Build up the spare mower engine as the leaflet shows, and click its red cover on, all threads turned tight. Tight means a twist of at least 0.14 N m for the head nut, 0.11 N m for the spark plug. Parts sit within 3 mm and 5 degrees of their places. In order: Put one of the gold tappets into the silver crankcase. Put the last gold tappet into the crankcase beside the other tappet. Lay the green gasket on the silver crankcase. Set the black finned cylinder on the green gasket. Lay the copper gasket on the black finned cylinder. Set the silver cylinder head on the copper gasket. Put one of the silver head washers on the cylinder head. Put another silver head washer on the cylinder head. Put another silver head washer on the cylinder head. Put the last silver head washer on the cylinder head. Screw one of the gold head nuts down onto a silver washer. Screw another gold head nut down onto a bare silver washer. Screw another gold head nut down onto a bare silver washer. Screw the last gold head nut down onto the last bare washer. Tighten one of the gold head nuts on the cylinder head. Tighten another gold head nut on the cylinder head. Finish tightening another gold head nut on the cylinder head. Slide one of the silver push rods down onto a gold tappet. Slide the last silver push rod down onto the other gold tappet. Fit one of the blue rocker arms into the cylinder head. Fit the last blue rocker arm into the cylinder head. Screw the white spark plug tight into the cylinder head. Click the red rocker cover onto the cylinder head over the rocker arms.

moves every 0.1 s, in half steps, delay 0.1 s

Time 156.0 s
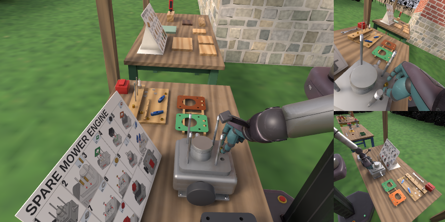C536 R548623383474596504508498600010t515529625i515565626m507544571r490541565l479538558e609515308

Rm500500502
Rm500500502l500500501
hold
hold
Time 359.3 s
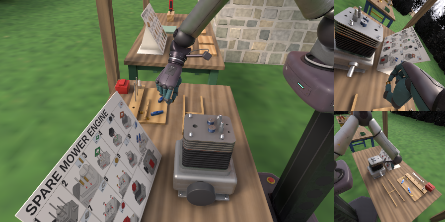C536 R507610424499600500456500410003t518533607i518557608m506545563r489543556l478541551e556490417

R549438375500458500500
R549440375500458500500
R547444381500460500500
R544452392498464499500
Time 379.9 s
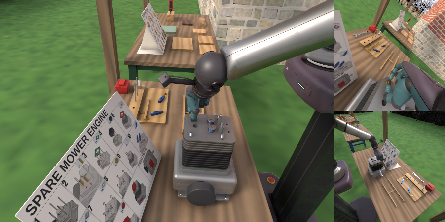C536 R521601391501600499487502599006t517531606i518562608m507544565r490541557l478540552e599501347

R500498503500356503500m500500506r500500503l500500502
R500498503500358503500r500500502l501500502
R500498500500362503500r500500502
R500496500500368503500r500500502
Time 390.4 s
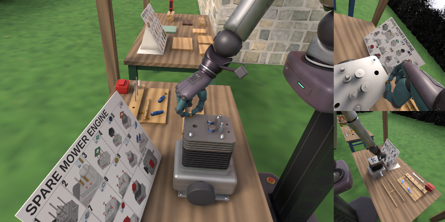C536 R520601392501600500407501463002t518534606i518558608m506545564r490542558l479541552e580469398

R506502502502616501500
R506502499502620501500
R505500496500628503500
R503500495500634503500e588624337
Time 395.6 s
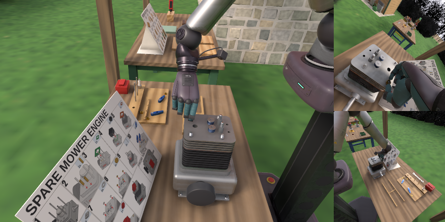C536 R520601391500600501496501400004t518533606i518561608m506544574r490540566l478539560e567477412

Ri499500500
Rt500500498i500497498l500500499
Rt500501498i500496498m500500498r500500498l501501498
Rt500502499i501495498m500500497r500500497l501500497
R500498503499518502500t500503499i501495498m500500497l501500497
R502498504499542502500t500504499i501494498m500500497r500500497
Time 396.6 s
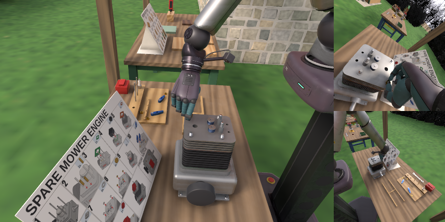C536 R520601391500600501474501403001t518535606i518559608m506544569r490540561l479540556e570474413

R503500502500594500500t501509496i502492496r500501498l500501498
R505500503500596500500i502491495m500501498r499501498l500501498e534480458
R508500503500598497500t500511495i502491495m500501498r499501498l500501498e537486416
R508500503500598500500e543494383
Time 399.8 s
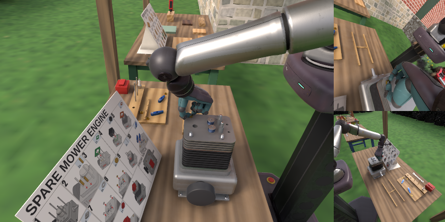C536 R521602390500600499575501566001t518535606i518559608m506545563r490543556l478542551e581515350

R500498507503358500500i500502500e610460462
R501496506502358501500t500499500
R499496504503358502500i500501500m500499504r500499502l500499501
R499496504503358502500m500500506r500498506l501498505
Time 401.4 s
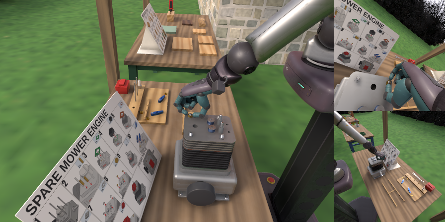C536 R520602392500600500410500544006t518532606i518562608m506543574r490541565l479539560e598481362

Rt500498500i501494500
Rt500502498i501495497
R502500501i501496497m500500499r500500499l500500499
R504500501500516500500t501506497i501495496m500500498r500501498l500501498
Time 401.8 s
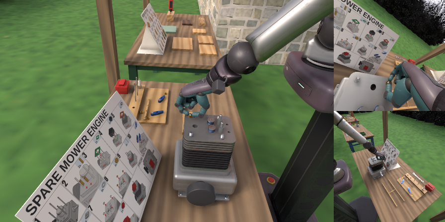C536 R520601392500600500410500544002t517533607i519557609m506543574r490540566l479539560e598481362

R504500501500546500500i501494497m500500497
R504500501500572500500t501506498r500501498l500501498
R504500498500586500500t501507497i501493496m500500498r500500498l500500498
R504500498500588500500
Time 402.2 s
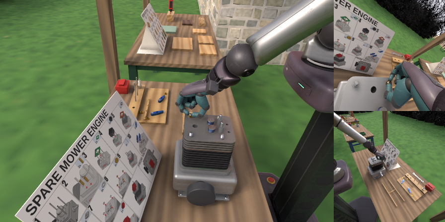C536 R521601392500600500420501560001t517534606i519558608m506543571r490541564l479540558e602487355

R504500498500588500500t502508496i502491495m500500498e510586444
R504500498502588501500
R501500498502588501500t503509496i502490495r500501499l501500499
R501500498500588500500t503510495i501489494
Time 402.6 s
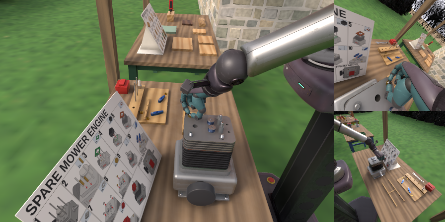C536 R521601391500600499457501590002t516534606i519558609m506543569r490541562l478540556e605500345

R501500498500590500500
R501500498500574500500t504511494i502488493m500501499r500500499l500501499
R501500498501548498500
Rt504513494i502487493r500500499
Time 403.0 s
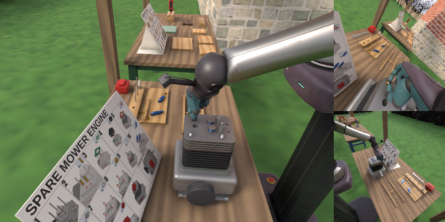C536 R521601391499600500498500600001t515534606i518558608m506543569r490541561l479540555e600509343

hold
Rt504514493i499486492m500500499r500500499l500500499
Ri497486491
Rt505514492i498485490
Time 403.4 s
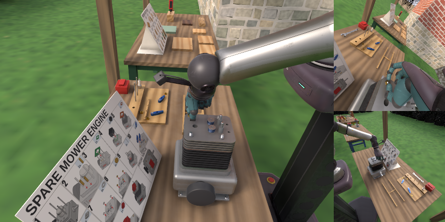C536 R521601391500600500513499599001t516535606i524557608m506544568r490541560l478541554e598511343

hold
Rt506516491m500500499r500501499
hold
Rt506517490i504483489m500500499l500500499
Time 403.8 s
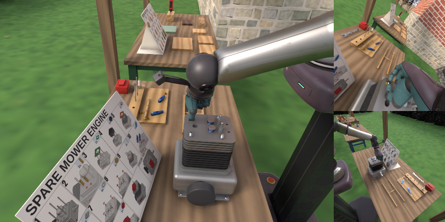C536 R521601391500600500513500599001t516534607i518558609m507544567r490542559l478541554e597511343

hold
Rt506518489i504482488m500500499r500500499
hold
Rt505520488i504481487m500500499l501501499
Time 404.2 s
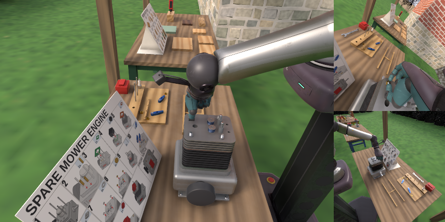C536 R521601391500600500513500599001t516534607i518558609m507544566r490542559l478541553e597511343

R500502500499516502500
R500502500499542502500t505521487i504480486m500500499r499501499
R500502500500552500500
R500502500500540500500t506521486i504479485m500501499
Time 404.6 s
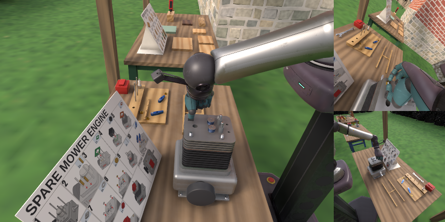C536 R521601391500600500520500598001t516535607i519558609m507544565r490542558l479541552e596511343

hold
Rt507523485i504478484m500501499r500500499l500500499
hold
hold
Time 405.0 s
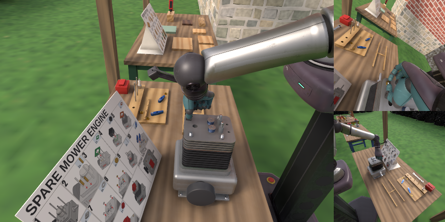C536 R521601391500600501537500593001t516535607i519558609m507545563r490543557l478542551e592513344

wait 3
R501502498498524499500
R500502497498542499500
R500502497498542499500
hold
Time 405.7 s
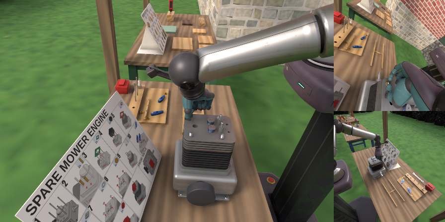C536 R521601391500600500548500588001t516535607i519558609m507545563r490543557l478541551e590514345

R500502500499512502500
hold
hold
hold
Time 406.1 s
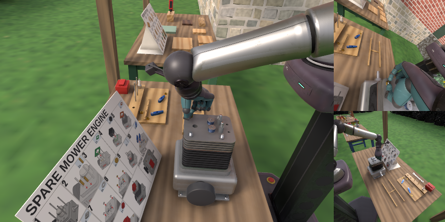C536 R521601391500600500555500584001t516535607i519558609m507545563r490543557l478541551e587515347

hold
Rt508523484i504478484m500500499
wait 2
R498502499500534500500
R498502499500562500500
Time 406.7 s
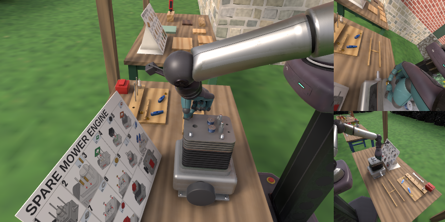C536 R521601391500600500555500583001t516535607i519558609m507545562r490543557l478541551e587515347

R498502499500560500500
R498502499500538500500
hold
hold
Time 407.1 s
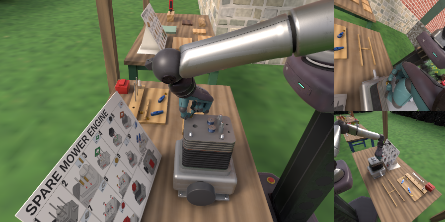C536 R521601391500600501575500566001t516535607i519558609m507545562r490543557l478541551e581516350

hold
hold
hold
hold
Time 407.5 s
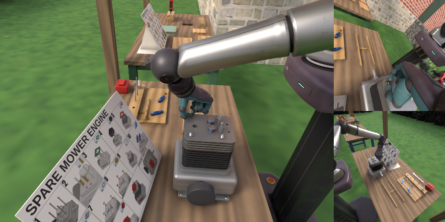C536 R521601391500600501577500564001t516535607i519558609m507545562r490543557l478541551e580516350

hold
R498502499497534500500e475510514
R498502499497562500500
R498502499498560499500t509523484
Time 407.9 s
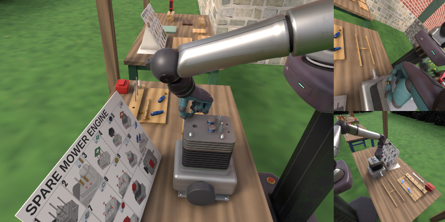C536 R521601391500600501579500562001t516535607i519558609m507545562r490543557l478541551e580516350

R498502499500540500500
hold
hold
hold
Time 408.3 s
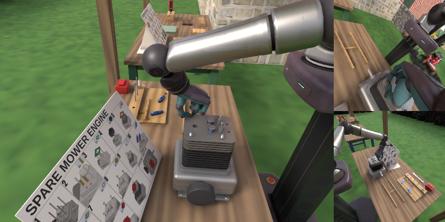C536 R521601391500600500592500539002t516535607i519558609m507545562r490543557l478541551e575518354

hold
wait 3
Rt505513493i501488493
Rt499500500i500499500
Rt500498500i501502500
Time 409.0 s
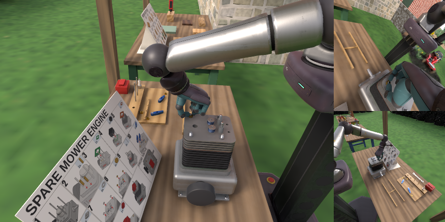C536 R521601390500600500592500539002t517535607i518558609m507545562r490543557l478541551e575518354

Rt499495502i500504500
Rt500496500i501503500
Rt500498500i500502500
R502498504
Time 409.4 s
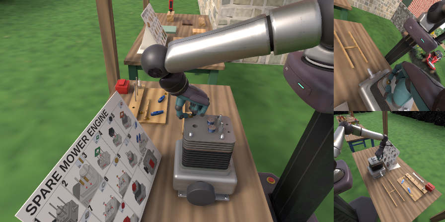C536 R520602390500600500592500538007t516531607i519562609m507545562r490543557l478541551e574518354

Ri499501500m500499503r500499502l500499501
Ri499500499m500499506r500498504l501497503
Rt501500499r500499503l501498505
Rm500500506r500497504
Rm500500506r500499505
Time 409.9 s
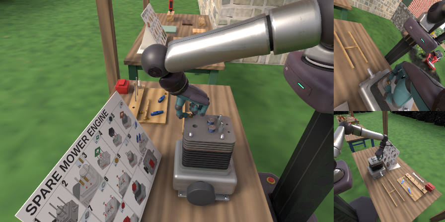C536 R520602390500600500593500538007t517531607i518562608m507544567r490541560l479539554e574518354

Rm500499505l500500502
Rm500500502r500501504l500500502
Rm500500502r500500502
Rr500500501l500500502
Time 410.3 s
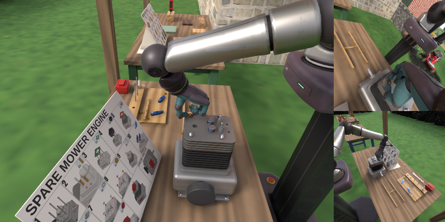C536 R520602390500600500593500538006t517531606i518562608m507544573r490540565l478539558e574518354

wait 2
R502490501
R502478501
R503466502
R503458502
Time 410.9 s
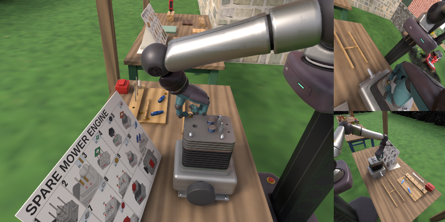C536 R520601390500600500593500538006t517531606i518562608m507544574r490540566l478539559e575517354

R503466502
hold
hold
hold
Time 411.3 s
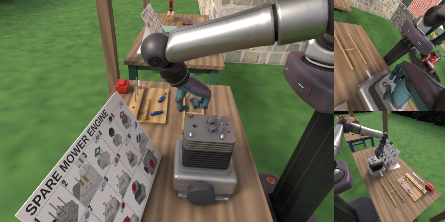C536 R520595390500600500593500538006t517531606i518562608m507544574r490540566l478539559e576514354

hold
R508494516500490500500t500499500i500501500
R517492531500478500500
R528496551500466500500e529488484
R536502564500458500500e534490480
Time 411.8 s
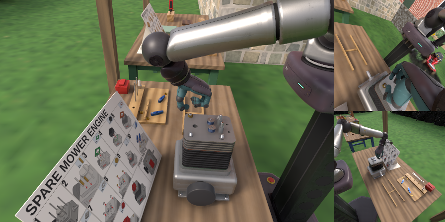C536 R521595391500600500592500540007t517531606i518563608m507544574r490540566l478539559e577513354

R539508574500452500500
R539510576500450500500
R539512576500450500500
R540512575500450500500
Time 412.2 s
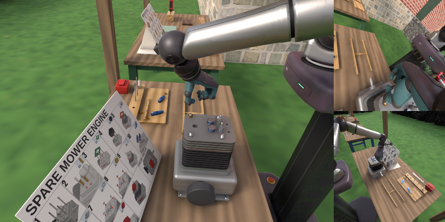C536 R527596402500600500578500563008t517531606i518563608m507544575r490540566l478539559e582511351

R540514575500448500500
R540514575502448501500
R538514575502448501500
R536512577502450501500
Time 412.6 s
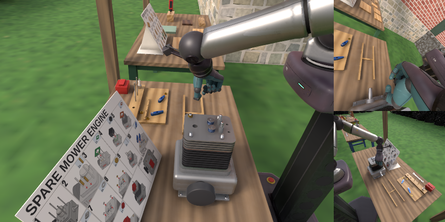C536 R533598414500600499557501582008t517531606i518563608m507544575r490540566l478539559e587507350

R532514576500450500500
R528514576500450500500
R522514577502450501500
R518512576502450501500
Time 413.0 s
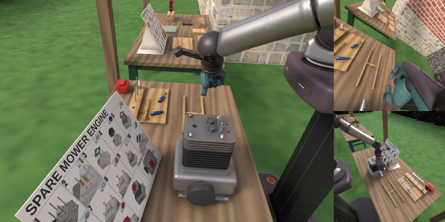C536 R537600426500600499532501595008t517531606i518563608m507544575r490540566l478539559e589503351

R512512577502450501500
R506512578502450501500
R501514579502450501500
R495514580502450501500
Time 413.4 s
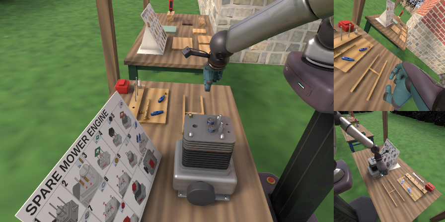C536 R539603438500600499504501600008t517531606i518563608m507544575r490540566l478539559e585497357

R491514579500450500500
R485514580500448500500
R479514578500448500500
R474512579500448503500
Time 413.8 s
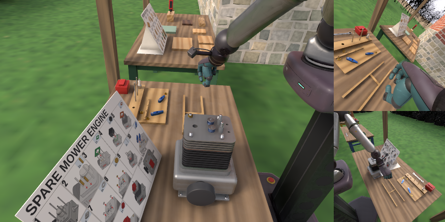C536 R538605451501600500477501597008t517531606i518563608m507544575r490540566l478539559e575489372

R466512579500450503500
R461512580500450503500
R455512581499450502500
R451512580499450502500
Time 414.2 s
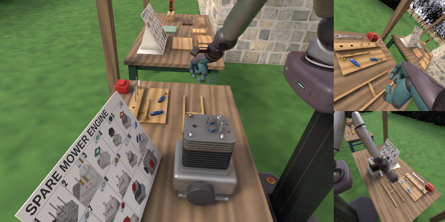C536 R533608463501600500450501587008t517531606i518563608m507544575r490540566l478539559e566482397

R447512582499450502500
R444512583499450502500
R442512582499450502500
R441512583500450503500
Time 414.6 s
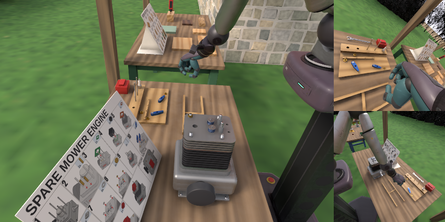C536 R524610476501600500428501569008t517531606i518563608m507544575r490540566l478539559e564480425

R440512582500450503500
R441512581499450502500
R448512574499456502500
R457510565499462502500
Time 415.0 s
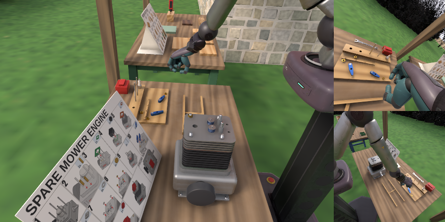C536 R514613488501600500411501546008t517531606i518563608m507544575r490540566l478539559e570482452

R463510557502466501500
R460524557502466501500
R455544561500464503500e624670682
R461574558499470504500e595690647
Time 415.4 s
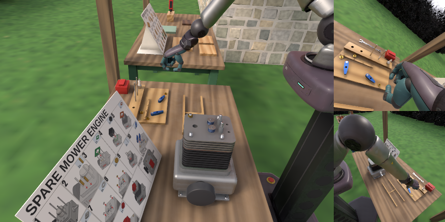C536 R507616498502600500403502526008t517531606i518563608m507544575r490540566l478539559e585493480

R475600543499480504500e546672591
R488620521e502636543
R497628505e477608516
R500614497e469584503
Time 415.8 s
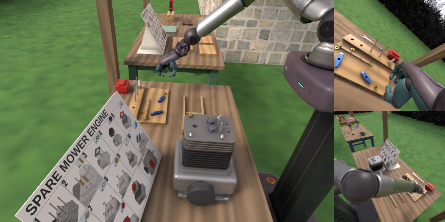C536 R502630506501600500401501513008t517531606i518563608m507544575r490540566l478539559e596520499

R501590498e472564498
R501558498e481540496
Re490522498
hold
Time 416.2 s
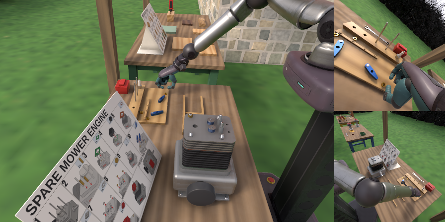C536 R502646506500600500401500512008t517531606i518563608m507544575r490540566l478539559e592532500

R501502498
hold
hold
hold
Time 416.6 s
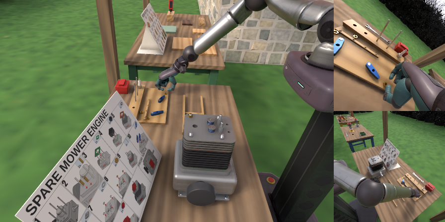C536 R502648506500600500401500513008t517531606i518563608m507544575r490540566l478539559e591534500

hold
R502498497
hold
R502496494
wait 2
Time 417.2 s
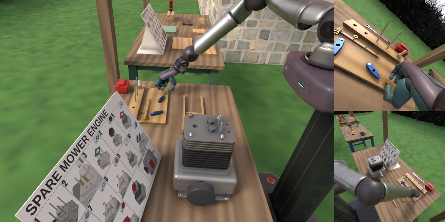C536 R502648506500600500401500513008t517531606i518563608m507544575r490540566l478539559e591533499

R501498498
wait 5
R503512500
R503524500
R504528498
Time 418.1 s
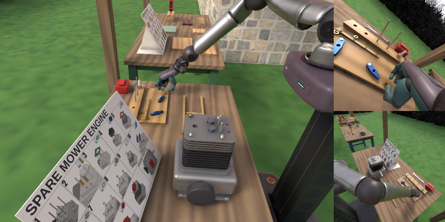C536 R502648506500600500401500513008t517531606i518563608m507544575r490540566l478539559e591533499

R504522498
R501512498
hold
hold
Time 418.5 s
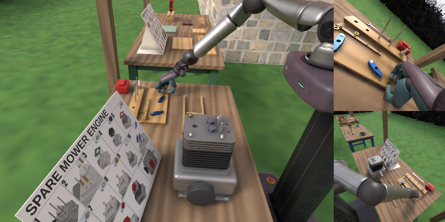C536 R502652506500600500401500513008t517531606i518563608m507544575r490540566l478539559e590536499

R501498498
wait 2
Rt500505500i500495500
hold
Ri500495500
